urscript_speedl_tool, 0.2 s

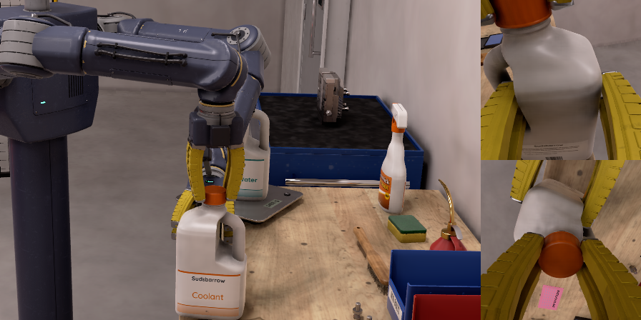R -29 525 1362, 0 100 0, 98 0 21, 36. L -49 612 1390, -7 26 -96, -100 0 7, 78. Camera 760, 1 32 95, 100 -4 0

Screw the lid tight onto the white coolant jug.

speedl(in_tool([-0.001, 0.000, 0.006, 0.00, 0.00, 0.00]), a=5) # right
rq_move(192) # right
speedl(in_tool([0.000, 0.000, 0.000, 0.00, 0.00, 0.00]), a=5) # left
rq_move(97) # left
